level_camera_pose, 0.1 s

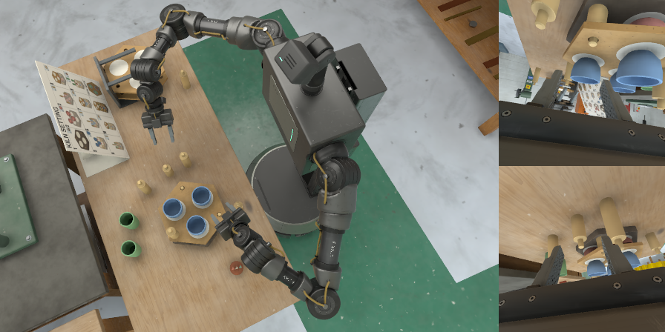R -362 1361 585, 9 80 -59, 99 0 15, 58. L -126 1339 292, -48 65 59, -77 0 -63, 58. Base. Camera 1495, -2 94 33, 100 2 0
R410840396509580441599500515058 L469835323452565559423500437058 B500500500

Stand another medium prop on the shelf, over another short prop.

R409843384516579441597500525058 L480842327458564565416500446058
